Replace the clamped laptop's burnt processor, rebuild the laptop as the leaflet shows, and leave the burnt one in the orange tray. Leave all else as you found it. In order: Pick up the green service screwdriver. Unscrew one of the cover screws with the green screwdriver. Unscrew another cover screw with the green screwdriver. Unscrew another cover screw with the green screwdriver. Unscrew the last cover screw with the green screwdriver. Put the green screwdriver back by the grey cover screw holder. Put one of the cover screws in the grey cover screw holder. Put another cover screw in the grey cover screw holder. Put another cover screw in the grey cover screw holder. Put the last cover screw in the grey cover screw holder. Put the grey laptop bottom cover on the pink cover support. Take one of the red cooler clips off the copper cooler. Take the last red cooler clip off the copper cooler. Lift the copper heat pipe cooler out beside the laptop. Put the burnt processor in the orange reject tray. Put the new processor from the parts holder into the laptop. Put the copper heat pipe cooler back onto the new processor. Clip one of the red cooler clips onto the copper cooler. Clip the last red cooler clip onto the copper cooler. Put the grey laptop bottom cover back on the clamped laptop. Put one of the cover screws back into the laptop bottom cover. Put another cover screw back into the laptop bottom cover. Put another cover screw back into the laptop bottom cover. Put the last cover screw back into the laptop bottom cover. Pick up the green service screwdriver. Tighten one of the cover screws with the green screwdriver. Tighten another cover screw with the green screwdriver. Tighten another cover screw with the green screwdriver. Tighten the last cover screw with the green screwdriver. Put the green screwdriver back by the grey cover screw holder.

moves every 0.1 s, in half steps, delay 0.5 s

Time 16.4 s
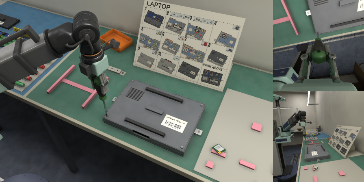C548 R462655397500600500578500437031e439606393

R500506506500332500500
R498506506500332500500
R498506506500330500500
R497506503500330500500
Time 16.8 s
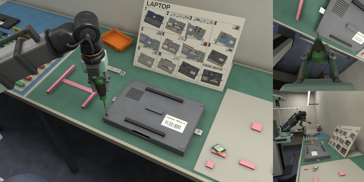C548 R462655397500600500600500500031e439606393

R497508503500330500500
R495508502500332500500
R496508500500332500500
R496508500500332500500
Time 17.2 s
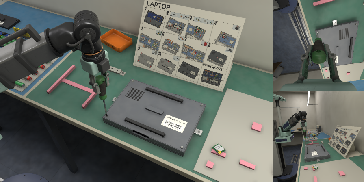C548 R462655398500600500554500584031e439606394

R496508498500330500500
R496508498500330500500
R497508497500330500500
R497508497500330500500
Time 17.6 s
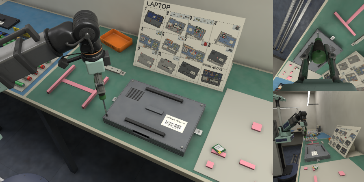C548 R462655399500600500478500598031e438606394

R498508495500332500500
R500508496500332500500
R500506496500340500500
R502500496500380500500
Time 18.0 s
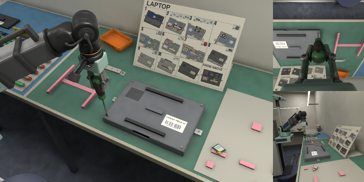C548 R461655398500600500406500534031e438606394

R501494498500436500500
R500492500500518500500
R499492502500586500500
R498494504500632500500
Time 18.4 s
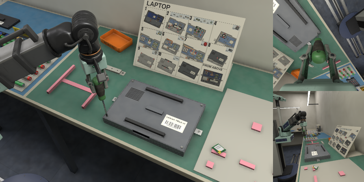C548 R461655398500600500409500458031e438606393

R500498504500654500500
R502498505500662500500
R502498505500666500500
R502500505500668500500
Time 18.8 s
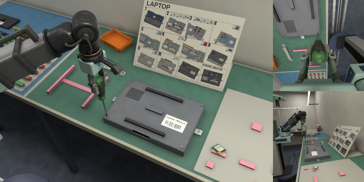C548 R461655397500600500448500415031e438605393

R503500503500668500500
R506500502500668500500
R506500500500668500500
R506500500500668500500
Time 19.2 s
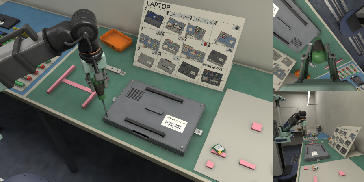C548 R461654398500600500403500474031e438605394

R504500500500668500500
R505500498500668500500
R503500497500668500500
R504500495500668500500
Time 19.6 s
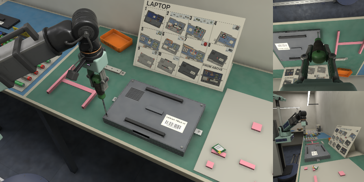C548 R461654399500600500420500559031e438605394

R502498494500668500500
R500498494500666500500
R500498496500666500500
R498500495500668500500
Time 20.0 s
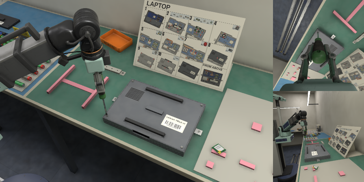C548 R462654399500600500496500600031e439605394

R498500495500668500500
R496500494500668500500
R497500497500660500500
R496506498500618500500
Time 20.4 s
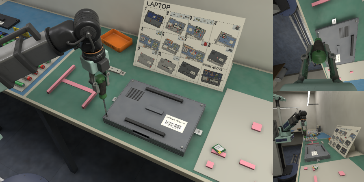C548 R463654398500600500575500566031e439605394

R498512499500562500500
R500512500500480500500
R502508501500414500500
R503504503500366500500
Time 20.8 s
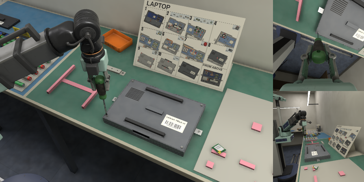C548 R462654397500600500598500482031e439605393

R505504504500344500500
R504504506500334500500
R502504505500332500500
R500504506500330500500
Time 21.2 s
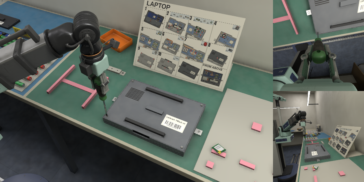C548 R462655397500600500581500441031e439606393

R500504506500330500500
R498504506500330500500
R498504506500330500500
R497504503500330500500
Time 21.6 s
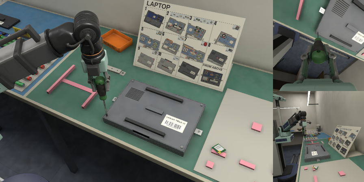C548 R462655397500600500599500511031e439606393

R497504503500330500500
R495504502500330500500
R496504500500330500500
R496504500500330500500
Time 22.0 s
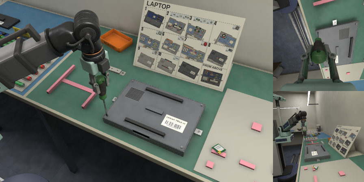C548 R462655398500600500554500584031e439606394

R496504498500330500500
R496504498500330500500
R497504497500330500500
R497504497500330500500
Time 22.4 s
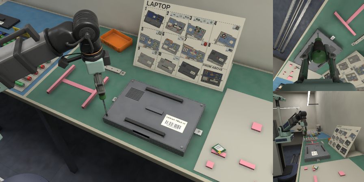C548 R462655399500600500479500598031e438606394

R498504495500330500500
R500504496500328500500
R500504496500338500500
R502504496500378500500
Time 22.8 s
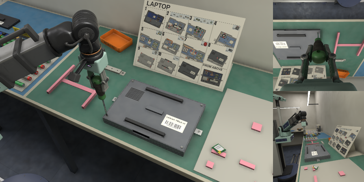C548 R461655398500600500406500534031e438606394

hold
hold
R500504500
R500504500500494500500
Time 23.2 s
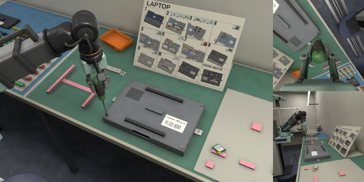C548 R461655398500600500414500448031e438606393

hold
hold
R500498500
R500492500500508500500
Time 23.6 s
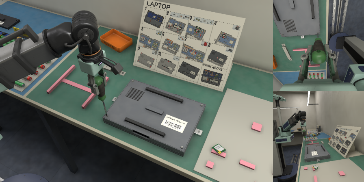C548 R461655397500600500451500413031e438606393

R499490502500548500500
R498490504500598500500
R498496504500636500500
R500498504500656500500
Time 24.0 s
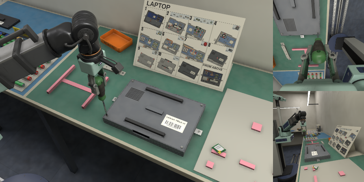C548 R461655397500600500453500412031e438606393

R500500504500664500500
R502500505500666500500
R505500504500666500500
R505500504500668500500
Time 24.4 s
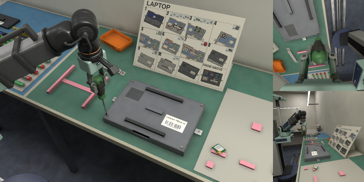C548 R461653398500600500429500429031e438605393

R506500502500668500500
R504500502500668500500
R504500500500668500500
R504498500500668500500
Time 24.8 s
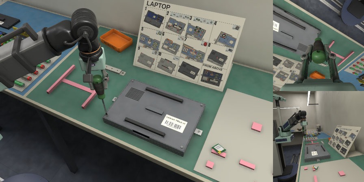C548 R461653398500600500400500497031e438605394

R505498498500668500500
R505498498500668500500
R504500495500668500500
R502500494500668500500
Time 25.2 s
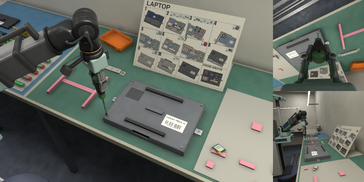C548 R462653399500600500444500583031e438605394

R500500494500668500500
R500500496500668500500
R498500495500668500500
R498500495500666500500
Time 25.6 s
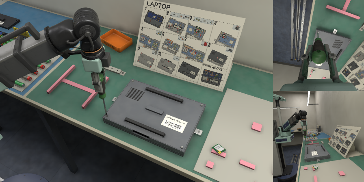C548 R462653399500600500529500596031e439604394

R496500494500666500500
R497500497500660500500
R496506498500618500500
R498510499500562500500
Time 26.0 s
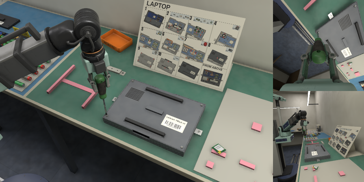C548 R463653398500600500588500547031e439605394

R500510500500480500500
R504506502500414500500
R503504503500366500500
R503502503500344500500
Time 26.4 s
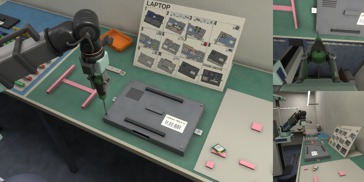C548 R462653397500600500592500462031e439605393

R502502505500336500500
R502502505500334500500
R502502505500332500500
R500502506500332500500
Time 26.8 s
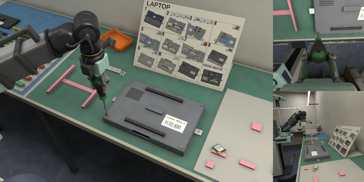C548 R462655397500600500592500460031e439606393

R498502506500330500500
R498502506500330500500
R497502503500330500500
R497502503500332500500
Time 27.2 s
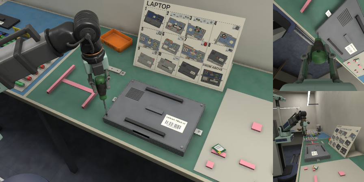C548 R462655398500600500590500543031e439606393

R495502502500332500500
R496502500500332500500
R496502500500330500500
R496502498500330500500
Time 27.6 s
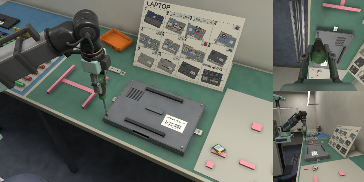C548 R462654398501600500522500597031e439606394

R496502498500330500500
R497502497500332500500
R497502497500332500500
R498502495500332500500
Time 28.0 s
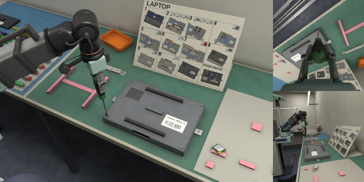C548 R461654399500600500438500579031e438606394

R500502496500330500500
R500502494500338500500
R502496496500380500500
R501490498500438500500
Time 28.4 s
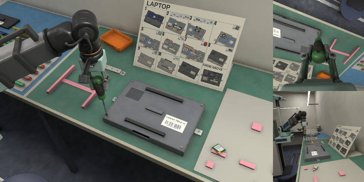C548 R461654398500600500401500512031e438606394

R500490500500518500500
R499492502500588500500
R498496504500634500500
R500498506500656500500
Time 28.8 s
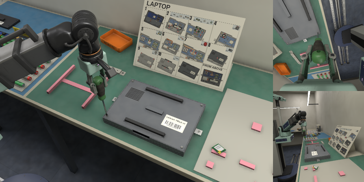C548 R461654398500600500428500430031e438606393

R500498506500662500500
R502500505500666500500
R503500503500666500500
R506500502500668500500
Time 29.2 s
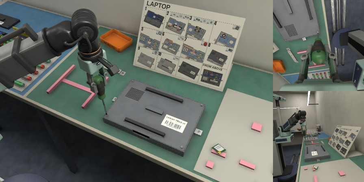C548 R461653398500600500429500429031e438605393

R506500502500668500500
R506500502500668500500
R504500500500668500500
R504498500500668500500
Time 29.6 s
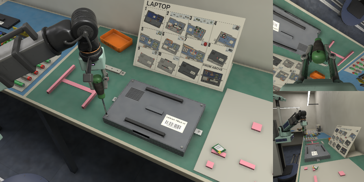C548 R461653398500600500400500508031e438604394

R505498498500668500500
R503498497500668500500
R504500495500668500500
R502500494500668500500
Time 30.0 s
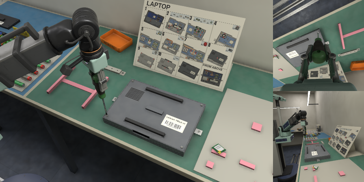C548 R462653399500600500435500576031e438604394

R502500494500668500500
R500500496500668500500
R498500495500666500500
R498500495500666500500
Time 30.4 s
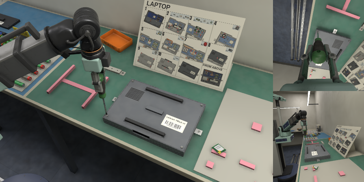C548 R462653399500600500518500598031e439604394

R495500496500668500500
R497498497500660500500
R496498498500618500500
R498500499500570500500
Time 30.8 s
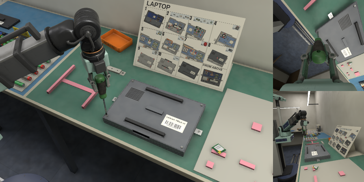C548 R463653398500600500593500537031e439604394

R498500499
hold
hold
hold
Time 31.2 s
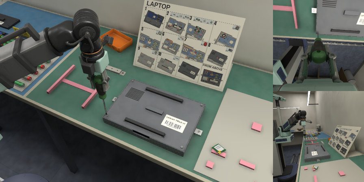C548 R462653397500600500588500453031e439604393

R500506500
R502512501500492500500
R502512501500450500500
R504508502500402500500
